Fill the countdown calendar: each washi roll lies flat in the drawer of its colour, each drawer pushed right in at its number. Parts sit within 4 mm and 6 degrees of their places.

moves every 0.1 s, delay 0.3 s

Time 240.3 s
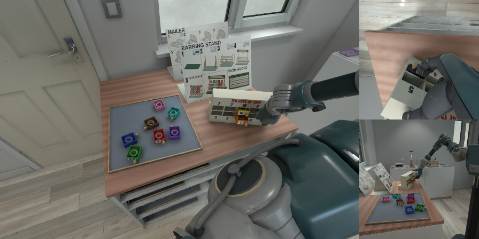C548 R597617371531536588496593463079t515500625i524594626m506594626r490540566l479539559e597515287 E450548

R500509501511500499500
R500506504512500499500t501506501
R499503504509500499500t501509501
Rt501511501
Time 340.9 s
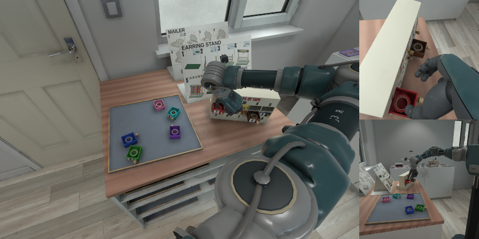C548 R551616373493591541595519475055t515512624i523582626m506582625r490540566l478539560e593548312 E450548

R502510506500501500500
R503513506
R504512504500501500500
R505511502
R505510502
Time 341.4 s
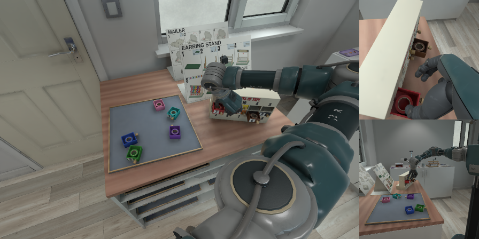C548 R551618374493591541595519475055t515512624i523582626m506582625r490540566l478539560e592548313 E450548

R505506502
R504503501
R503500500
R501498499
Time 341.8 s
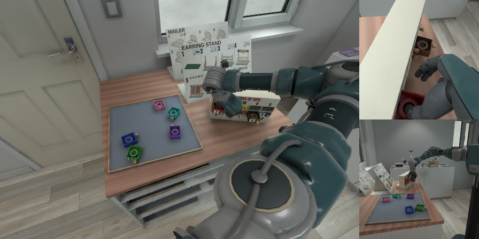C548 R553623376493591541595519474055t515512624i523582626m506582625r490540566l478539560e591548314 E450548

R497492497
R493486494
R488484491501499498500
R483487489502497496500
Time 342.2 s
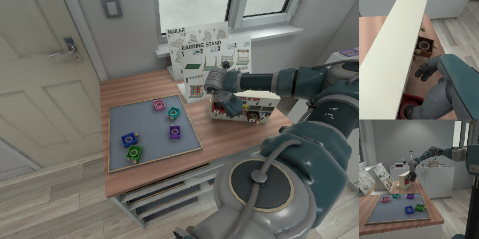C548 R554624377493591541595519474055t515512624i523582626m506582625r490540566l478539560e591548314 E450548

R475492488503495493500
R469495487504494490500
R468498486505494489500
R471498487505494490500
